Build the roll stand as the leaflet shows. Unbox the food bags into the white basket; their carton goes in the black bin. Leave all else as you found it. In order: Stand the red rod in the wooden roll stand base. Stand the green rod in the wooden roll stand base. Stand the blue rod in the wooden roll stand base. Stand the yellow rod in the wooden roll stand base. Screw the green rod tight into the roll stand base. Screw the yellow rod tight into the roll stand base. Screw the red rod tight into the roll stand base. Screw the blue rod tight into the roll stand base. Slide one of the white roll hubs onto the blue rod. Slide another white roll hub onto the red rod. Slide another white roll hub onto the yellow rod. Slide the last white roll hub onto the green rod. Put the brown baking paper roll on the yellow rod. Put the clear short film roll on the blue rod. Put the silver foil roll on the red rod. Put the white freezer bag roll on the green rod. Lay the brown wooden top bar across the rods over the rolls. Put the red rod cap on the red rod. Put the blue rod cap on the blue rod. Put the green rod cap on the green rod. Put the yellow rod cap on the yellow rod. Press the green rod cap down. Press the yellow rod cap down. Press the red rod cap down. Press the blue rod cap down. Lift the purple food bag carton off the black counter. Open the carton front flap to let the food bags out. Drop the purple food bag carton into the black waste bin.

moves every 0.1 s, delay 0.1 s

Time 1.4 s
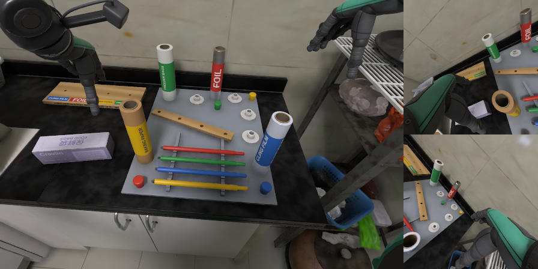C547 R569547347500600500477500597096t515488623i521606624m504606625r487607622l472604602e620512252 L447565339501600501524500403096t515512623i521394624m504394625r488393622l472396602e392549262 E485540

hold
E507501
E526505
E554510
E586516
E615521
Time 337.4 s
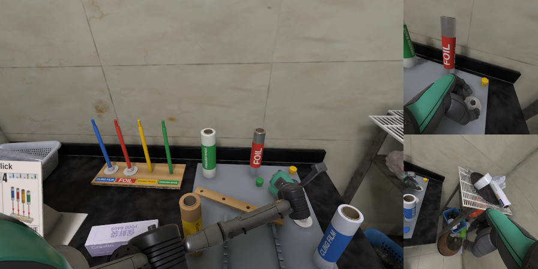C532 R608558267499600501562500578011t514528624i515565625m507544574r490541566l478539560e608527164 L574634367565569532544500410024t515480624i515426625m507457574r490460566l479461560e476594295 E529528

hold
hold
hold
L501501501t500497500i500502500
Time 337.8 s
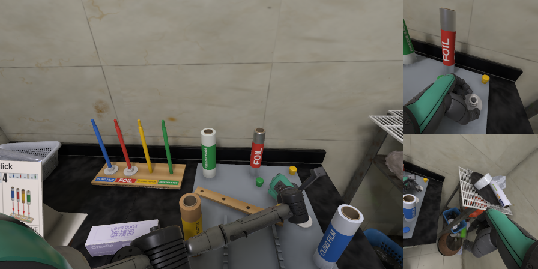C532 R608558267499600501562500578011t514528624i515565625m507544574r490541566l478539560e608527164 L574635367565569532544500410024t515480624i515426625m507457574r490460566l479461560e476594294 E529528

L501502501t500491500i500508500
Lt500488500i500512500
Lt500495500i500506500
Lt500495499i500505499m500500499r500500499l500500499
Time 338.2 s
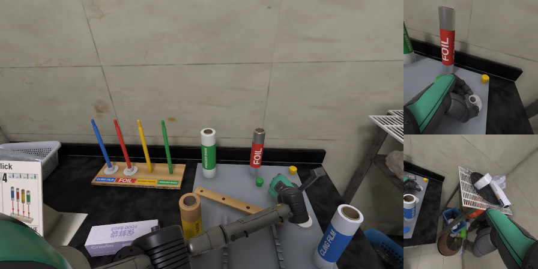C532 R608558267499600501562500578011t514528624i515565625m507544574r490541566l478539560e608527164 L574636367565569532544500410012t515472625i515434626m507457574r490460566l479461560e477594294 E529528

Lt500495498i501505498m500500497r500500497l501500497
Lt500493498i501506498
Lm500500497r500500497l501500497
Lm500500497r500500497e504505490
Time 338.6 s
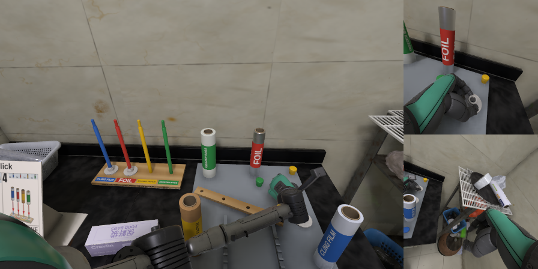C532 R608558267499600501562500578011t514528624i515565625m507544574r490541566l478539560e608527164 L574636367565569532544500410011t515471624i515434625m507456571r490460563l479461556e477594294 E529528

L500499499m500500497r500500497l500500498e507508484
Le506507486
Lt501493499i501507499m500500497r500499498l500499498
L500500500t501494499i500506499
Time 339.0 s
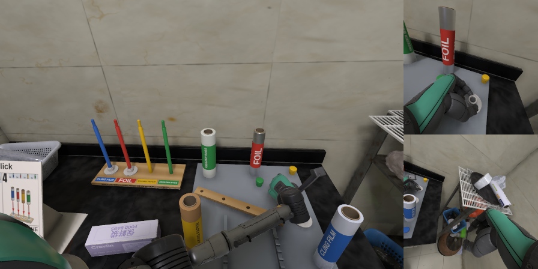C532 R608558267499600501562500578011t514528624i515565625m507544574r490541566l478539560e608527164 L574636367565569532544500410011t515471624i515434625m507456568r490460560l479461554e479596290 E529528

Lt501496499i500505499r499499499l500499499
Lm499500501
Lr500500501l500500501
L500497500
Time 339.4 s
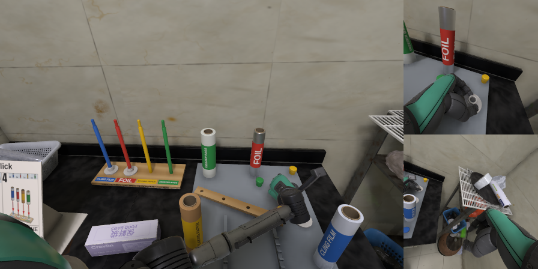C532 R608558267499600501562500578011t514528624i515565625m507544574r490541566l478539560e608527164 L574636367565569532544500410011t515471624i515434625m506456567r490459559l478459553e479596290 E529528

L500488500e496498505
L496477499500499500500e490499508
L485468494500497500500e482505505
L473466488499495500500e476513496
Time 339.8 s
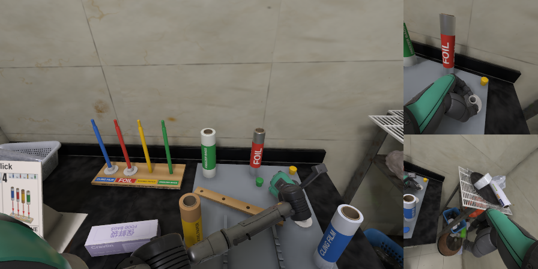C532 R608558267499600501562500578011t514528624i515565625m507544574r490541566l478539560e608527164 L572628366564569534546501411011t515471624i515434625m506456567r490459560l478460554e475597292 E529528

L462467483499493500500t501495499m500500501e472517489
L455470482500492500500t501494499i501506499
L452472483500491500500t501493498i501507498m500499499r500499499
L450473486500490500500t500492498i501508498m500499498r499499498l500499499
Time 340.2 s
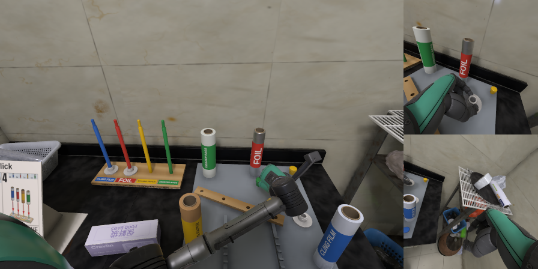C532 R608558267499600501562500578011t514528624i515565625m507544574r490541566l478539560e608527164 L557616361561569539554500416011t515471624i515434625m506457568r490459560l478460554e463603288 E529528

L450474488500490500500i501509498m500499498l500499498
L449474490500490500500t501492498m500500498r500499498
L449473492500490500500m500500498r500499498l500500498e475504495
L448473494500489500500r500499498e477502497
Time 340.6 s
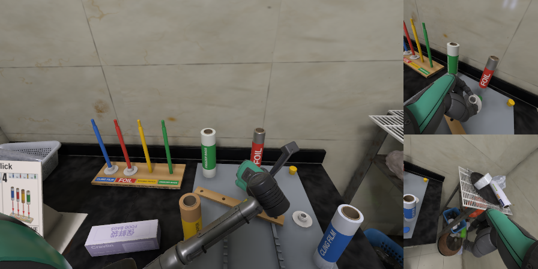C532 R608558267499600501562500578011t514528624i515565625m507544574r490541566l478539560e608527164 L533604356555569548566500425011t515470624i515435625m506456564r490457557l478459552e452606284 E529528

L448473498500489500500e479500499
L448474501500489500500e481499499
L448475504500489501500e482498501
L448476506500488501500e483497502
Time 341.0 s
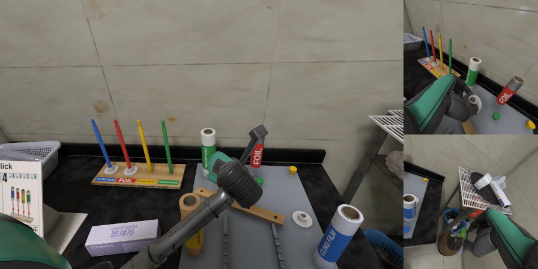C532 R608558267499600501562500578011t514528624i515565625m507544574r490541566l478539560e608527164 L515594356548569555575500434011t515470624i515435625m506456564r490457556l478459551e443606284 E529528

L448477510499488500500e484496504
L447478514499488500500e485495506
L448478517500488500500e487495507
L450478519500488500500e489494509
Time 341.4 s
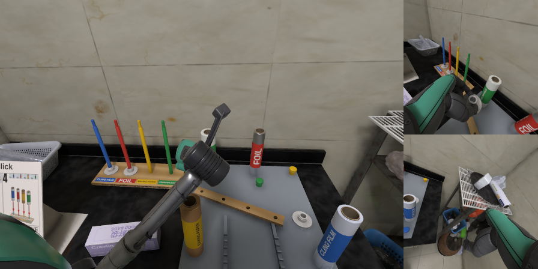C532 R608558267499600501562500578011t514528624i515565625m507544574r490541566l478539560e608527164 L490584363537569562586499449011t515470624i515435625m506456564r490457556l478459551e437604286 E529528

L452478522500489500500e491492512
L453479525500489501500t501494499i501506498e492490515
L454479528500489501500t501496500i501504499m500500501r500501501l501500501e493489517
L456478530500489500500m500500502r500501502l501500502e495487519
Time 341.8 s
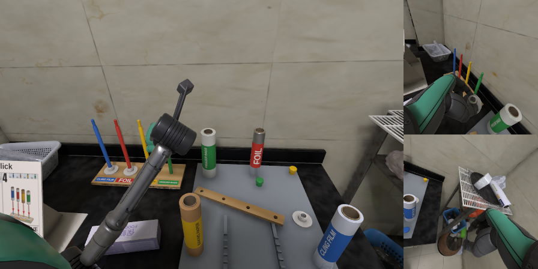C532 R608558267499600501562500578011t514528624i515565625m507544574r490541566l478539560e608527164 L470575373527569567593499463011t515471624i515435625m506456564r490457556l478459551e434601292 E529528

L457479532500489500500m500500503r500501503l501501502e496485519
L458481534501489500500l501501502e497484520
L459483537501490500500t501494499i501506499e497483520
L463489536500490500500t501493498i501507498e497484519
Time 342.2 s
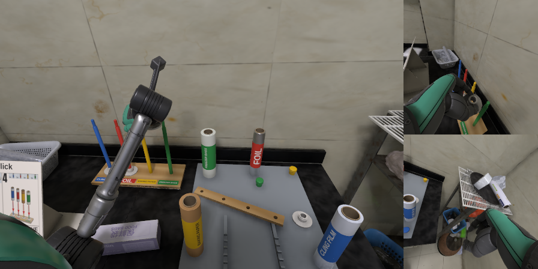C532 R608558267499600501562500578011t514528624i515565625m507544574r490541566l478539560e608527164 L453568388518569570597499477011t515471625i515434625m506456567r490458559l479460554e432594300 E529528

L470496531500492501500t501493498i501508498m500500499r500500499l500499499
L479504522500494501500t501492498i501509498
L490510511m500500498r500499498l500499498
L498512503501499500500i501508498m500499498r500499498
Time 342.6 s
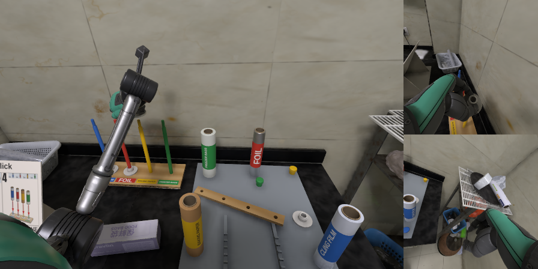C532 R608558267499600501562500578011t514528624i515565625m507544574r490541566l478539560e608527164 L444568397511570571599499485011t515470625i516435625m506456566r490458559l478459553e432591303 E529528

L501511500t501495499i500505499m500500499
L500507500t501496499i500504499m500500501r500500501l500500501
Lm500501502r500501502l500501502
Lt500496499m500501503r500501502
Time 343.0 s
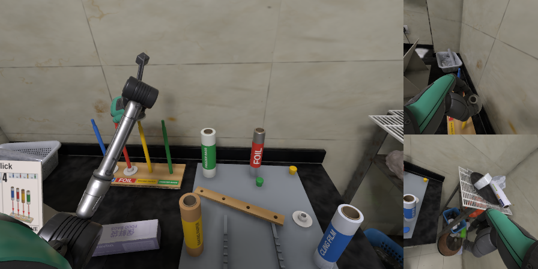C532 R608558267499600501562500578011t514528624i515565625m507544574r490541566l478539560e608527164 L443572398511570571599499485011t516471625i515434626m506456565r490458558l478459552e432592302 E529528

Lr500501502
hold
hold
hold
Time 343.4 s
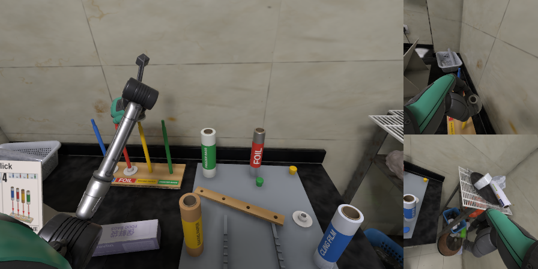C532 R608558267499600501562500578011t514528624i515565625m507544574r490541566l478539560e608527164 L443572398511569571599499485011t515471624i515434625m506457567r490459560l478460554e432592302 E529528

L499500501
L499504502
L499509501
L500517500
L500524499
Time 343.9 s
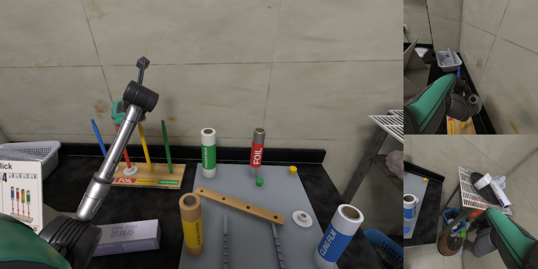C532 R608558267499600501562500578011t514528624i515565625m507544574r490541566l478539560e608527164 L443575398511569571599500485011t515471624i515434625m506457567r490459560l478460554e431594300 E529528

L500535500e495511483
L500545500e495513480
L500551500e496513478
L500553500e498513479
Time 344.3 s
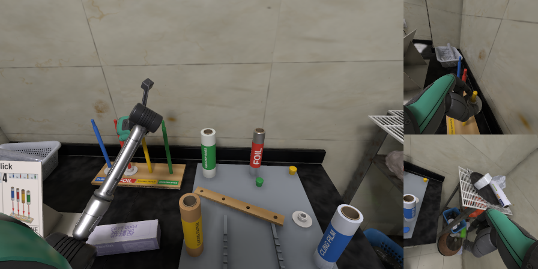C532 R608558267499600501562500578011t514528624i515565625m507544574r490541566l478539560e608527164 L443595398511570571599500485011t515471625i515434625m506457567r490459560l478460554e430599292 E529528

L500552500e499511480
L500553500e499510482
L500552500e500508485
L500551500e502507487
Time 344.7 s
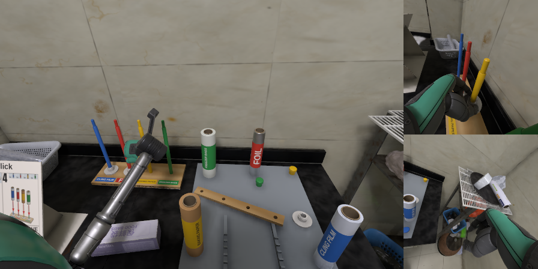C532 R608558267499600501562500578011t514528624i515565625m507544574r490541566l478539560e608527164 L444614398511570571599500485011t515471625i515434625m506457567r490459560l478460554e429603285 E529528

L500544500e503505490
L500536499e502503493
L500526500
L500518500
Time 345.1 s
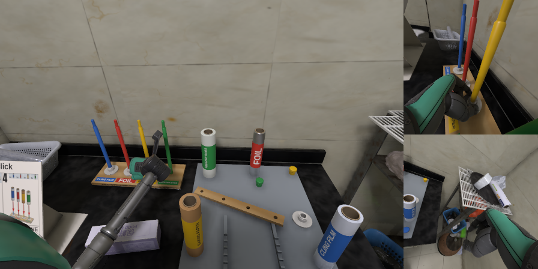C532 R608558267499600501562500578011t514528624i515565625m507544574r490541566l478539560e608527164 L444631398511570571599500485011t515471625i515435625m506457567r490459560l478460554e430605282 E529528

L500509500
hold
hold
hold
L500498499t501498500i500502500
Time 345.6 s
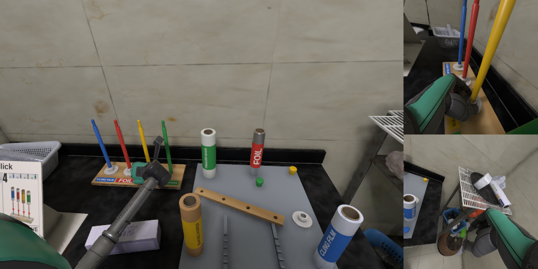C532 R608558267499600501562500578011t514528624i515565625m507544574r490541566l478539560e608527164 L444633398511570571599499485011t515471625i515434625m506457567r490459560l478460554e431605282 E529528

Lt500499500i500501500
L499498499t500501500i500499500
Lt500502500i500499500
Lt500503500i500498500
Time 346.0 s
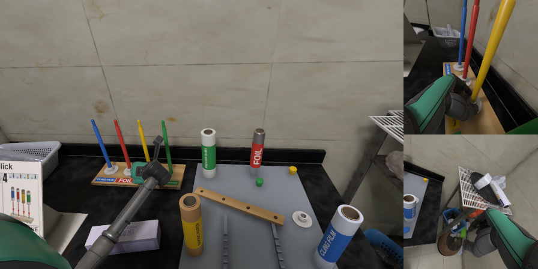C532 R608558267499600501562500578011t514528624i515565625m507544574r490541566l478539560e608527164 L443632398511570571599499485013t515473625i515433626m506457567r490459560l478460554e430605282 E529528

Lt500503500i500497500
Lt500507500i500494500m500500502r500500502l500500502
Lm500500504r500501503l500500503
Lm500500505r500501504
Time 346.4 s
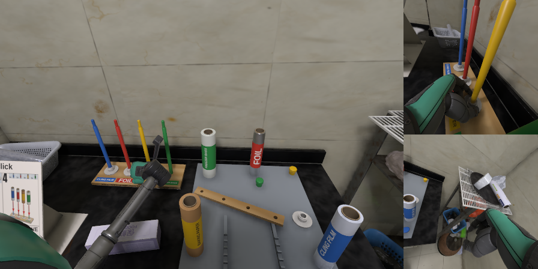C532 R608558267499600501562500578011t514528624i515565625m507544574r490541566l478539560e608527164 L443632398511570571599499485022t515479625i515427626m506457570r490459562l478460556e430605281 E529528

Lt500501500m500500504r500501503
Ll500500502 E492503
Lr500500502 E474510
Lm500500501l501501502 E458516
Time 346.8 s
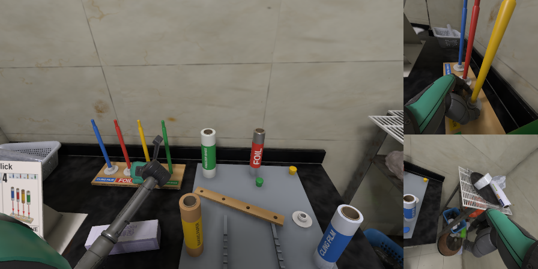C532 R607558268499600501561500579011t514528624i515565625m507544574r490541566l478539560e609527166 L441632397510570571599499486024t515480625i515426626m506457573r490460565l478460558e430605281 E528529

E456517
hold
hold
hold
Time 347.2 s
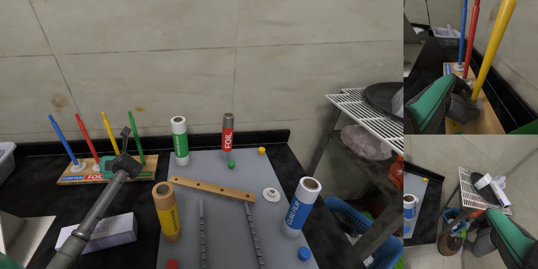C536 R599557286499600501547500588011t514528624i515565625m507544574r490541566l478539560e618525185 L414630386499570572600499503024t515480625i515426626m506457574r490460566l479461559e422603269 E519532

hold
hold
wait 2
L501481490
L501461481
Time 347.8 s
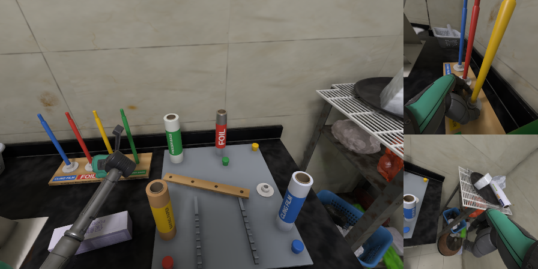C537 R599557287499600501547500588011t514528624i515565625m507544574r490541566l478539560e618525186 L414628384498570572600499503024t515480625i515426626m506457574r490460566l479461559e421603268 E519532

L501444483e489498496
L500437491e491494508
L500433498e494491518
L500433500e496488524
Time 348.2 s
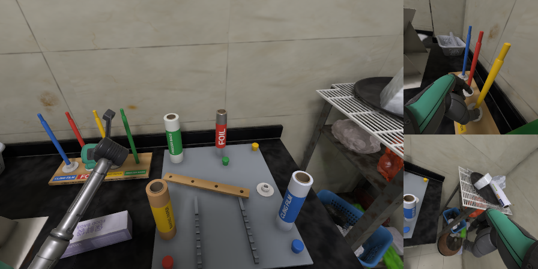C537 R599557287499600501547500588011t514528624i515565625m507544574r490541566l478539560e618525186 L414604380498569572600499503024t515480625i515426626m506457574r490460566l479461559e418602270 E519532

L500433500e497486528
L501433500499501500500e498483532
L507434499498504499500e500480535
L516439497495507498500e502477536
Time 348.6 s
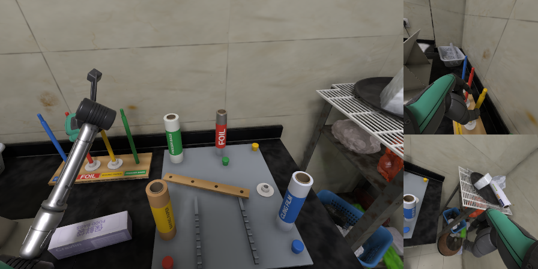C537 R599557287499600501547500588011t514528624i515565625m507544574r490541566l478539560e618525186 L414580380499570571600499502024t515480625i515426626m506457574r490460566l479461559e417595282 E519532

L533452495491515497500e507478534
L545466494488521496500e512480530
L546480494489522496500e521490522
L539488495491519497500e549503517
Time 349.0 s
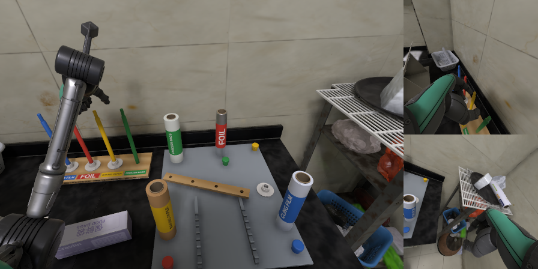C537 R599557287499600501547500588011t514528624i515565625m507544574r490541566l478539560e618525186 L431561376519579558597493478024t515480625i515426626m506457574r490460566l479461559e422587294 E519532

L535494496492518497500e575508513
L541498495492520497500e582504507
L550503494492525498500e576497501
L556508492492529498500e564496495
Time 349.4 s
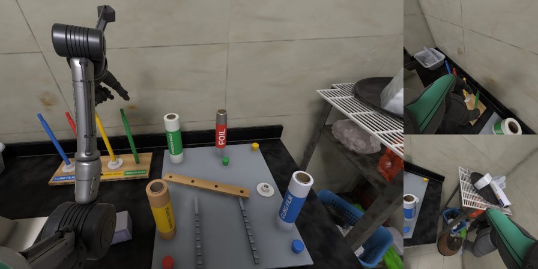C537 R599557287499600501547500588011t514528624i515565625m507544574r490541566l478539560e618525186 L449560373537584540586485451024t515480625i515426626m506457574r490460566l479461559e453589297 E519532

L558512492493530498500e550496492
L558515492495531498500e531500489
L558518493496531497500e509506490
L558521493498531497500e488512492
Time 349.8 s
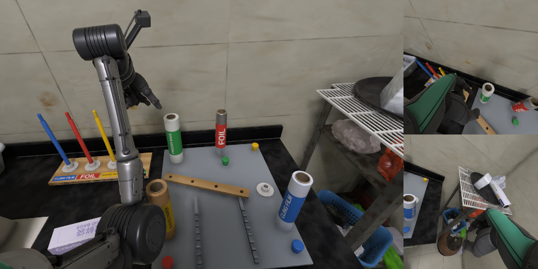C537 R599557287499600501547500588011t514528624i515565625m507544574r490541566l478539560e618525186 L470565369550585517561479424024t515480625i515426626m506457574r490460566l479461559e467589293 E519532

L558525493499531497500e476515493
L558528492501531497500e470514494
L557530492502530497500e467511496
L557533491503530497500e465508498
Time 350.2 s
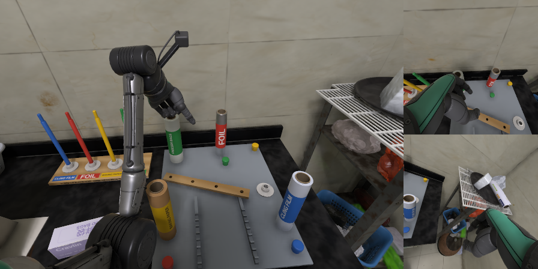C537 R599557287499600501547500588011t514528624i515565625m507544574r490541566l478539560e618525186 L498577364554583491518478404024t515480625i515426626m506457574r490460566l479461559e456594291 E519532

L556535491503529496500e465503501
L555538491504528495500e471500501
L553539492505526495500e488501499
L552540492506525495500e496501499
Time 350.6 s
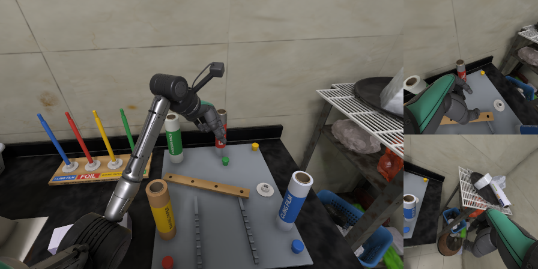C537 R599557287499600501547500588011t514528624i515565625m507544574r490541566l478539560e618525186 L518589360552582476482483403024t515480625i515426626m506457574r490460566l479461559e447594292 E519532

L552541492507524495500e503500500
L550543492508523494500e503497504
L500500500500500500500
hold
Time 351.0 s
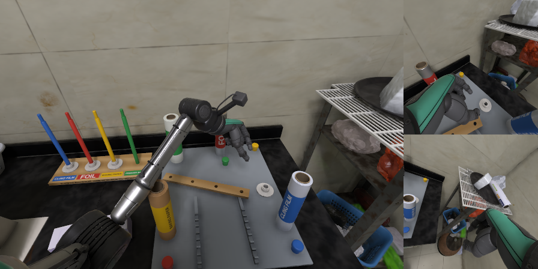C537 R599557287499600501547500588011t514528624i515565625m507544574r490541566l478539560e618525186 L531598358549582470461489409024t515480625i515426626m506457574r490460566l479461559e447594293 E519532

hold
hold
hold
hold
Le491496504
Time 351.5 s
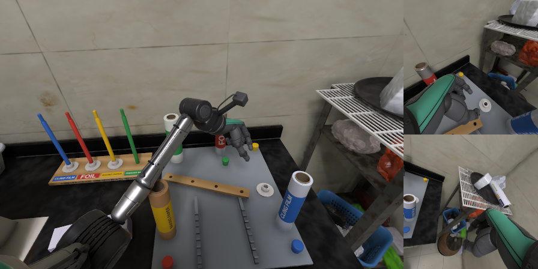C537 R599557287499600501547500588011t514528624i515565625m507544574r490541566l478539560e618525186 L531598358549582470461490409024t515480625i515426626m506457574r490460566l479461559e448594293 E519532

Le478489511
Le470483517
Le469479518
Le471476517
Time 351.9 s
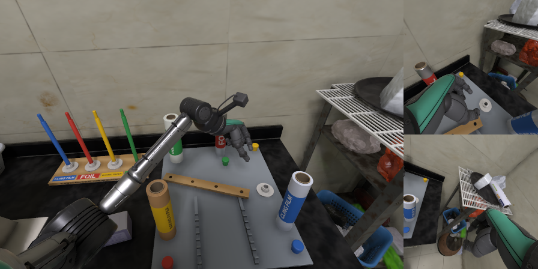C537 R599557287499600501547500588011t514528624i515565625m507544574r490541566l478539560e618525186 L531599358549582469461489409024t515480625i515426626m506457574r490460566l479461559e438588298 E519532

Le474474516
L499500500e476473515
Le479472514
L499500500e484475511
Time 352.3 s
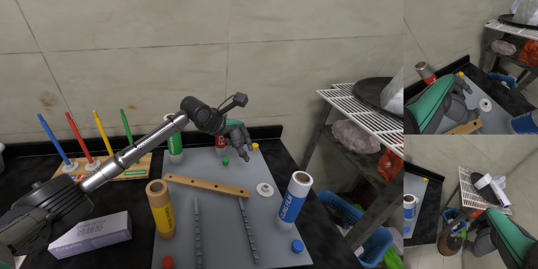C537 R599557287499600501547500588011t514528624i515565625m507544574r490541566l478539560e618525186 L531599358549582469461489409024t515480625i515426626m506457574r490460566l479461559e428577305 E519532

L499500500e491485506
L499500500
hold
hold
Le498494503
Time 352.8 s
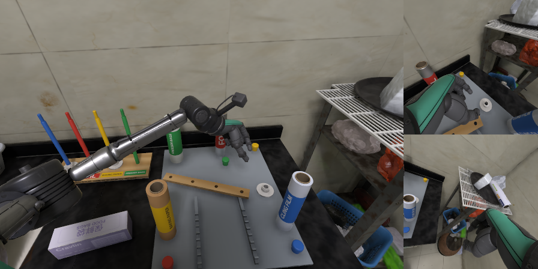C537 R599557287499600501547500588011t514528624i515565625m507544574r490541566l478539560e618525186 L531599358549582469460489409024t515480625i515426626m506457574r490460566l479461559e426573306 E519532

Le493483507
Le490475509
Le491472509
Le493471509
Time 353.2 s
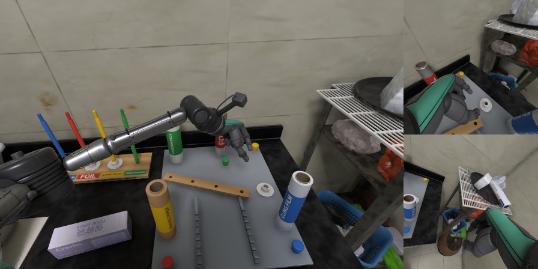C537 R599557287499600501547500588011t514528624i515565625m507544574r490541566l478539560e618525186 L531599358549582469460490409024t515480625i515426626m506457574r490460566l479461559e423564310 E519532

Le494471508
Le496471507
Le497471506
L499500500e500472506
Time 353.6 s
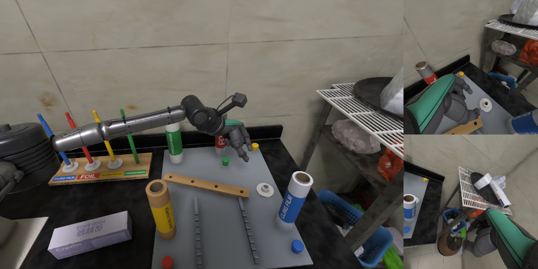C537 R599557287499600501547500588011t514528624i515565625m507544574r490541566l478539560e618525186 L531599358549582469460490409024t515480625i515426626m506457574r490460566l479461559e421553313 E519532

Le501472505
L500499500500499500500e502472504
L500499500e504472504
L500500500e505479503
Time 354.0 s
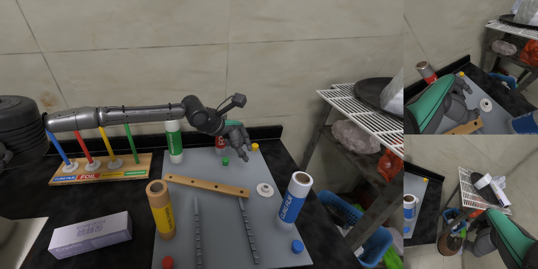C537 R599557287499600501547500588011t514528624i515565625m507544574r490541566l478539560e618525186 L531599358549582470461490409024t515480625i515426626m506457574r490460566l479461559e421541314 E519532

hold
L500499500
hold
hold
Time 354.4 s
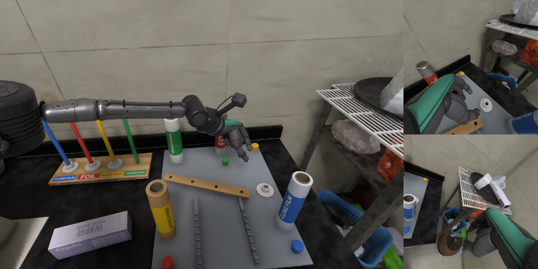C537 R599557287499600501547500588011t514528624i515565625m507544574r490541566l478539560e618525186 L531599358549582470461490409024t515480625i515426626m506457574r490460566l479461559e422539315 E519532

L513512498502506499500
L527524496504513497500
L536533494506516496500
L535534495506516496500
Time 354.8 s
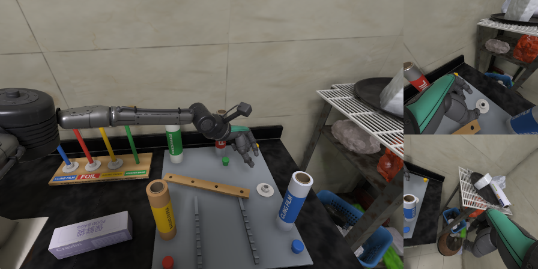C537 R599557287499600501547500588011t514528624i515565625m507544574r490541566l478539560e618525186 L542609356547582466446496416024t515480625i515426626m506457574r490460566l479461559e430545316 E519532

L525533495504512497500
L514529497503506498500
L505522499502502499500e509513499
L501516500e505507499
